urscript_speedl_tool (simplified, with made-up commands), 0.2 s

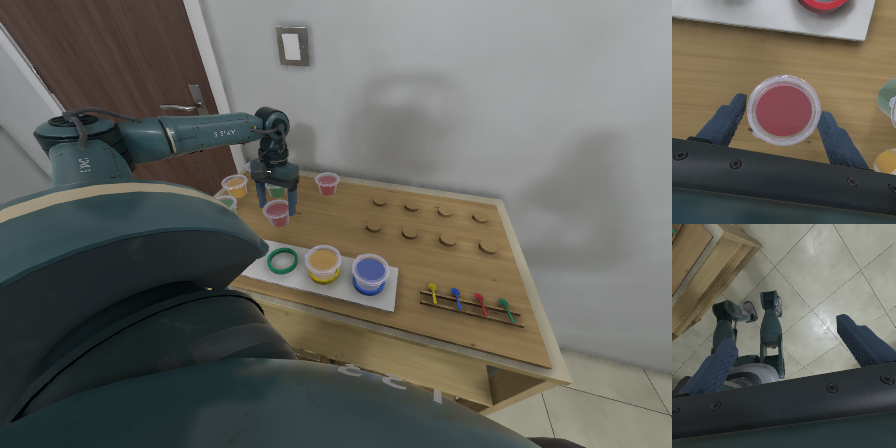R 366 126 -93, 0 100 0, 71 0 -71, 110. L -157 402 498, -8 98 -17, -93 -1 38, 80. Base. Head 45 43. Camera 463, 0 68 73, 100 0 0

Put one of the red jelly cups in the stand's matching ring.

right: speedl(in_tool([0.000, 0.000, 0.000, 0.00, 0.00, 0.00]), a=5)
right: rq_move(0)
left: speedl(in_tool([-0.001, -0.002, 0.000, 0.00, 0.00, 0.00]), a=5)
left: rq_move(74)
set_base([0.000, 0.000, 0.00])
set_head([0.00, 0.00])
